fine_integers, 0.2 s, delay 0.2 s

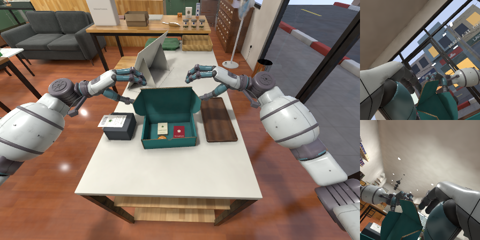R 717 -69 1029, 11 83 -54, 7 54 84, 85, tips 21 5 154, 30 111 155, 6 111 155. L 698 175 1028, 21 -81 -54, -12 53 -84, 85, tips 21 -5 154, 30 -111 155, 6 -111 155. Base. Head 0 47. Camera 222 0 1373, 68 0 -73, 0 -100 0
71730,-6866,102915,1716,26977,14661,8512,2084,541,15355,2980,11100,15492,585,11087,15484,69829,17525,102827,-3060,26349,-14331,8509,2082,-531,15356,3004,-11071,15479,573,-11089,15452,0,0,0,-17,8217

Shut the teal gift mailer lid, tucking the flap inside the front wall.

70422,-4804,102788,3684,26069,14296,8557,2086,545,15351,2981,11072,15488,588,11085,15484,68879,15325,102594,-4993,25348,-13968,8504,2087,-507,15353,2999,-11095,15478,578,-11113,15454,3,4,3,-36,8214
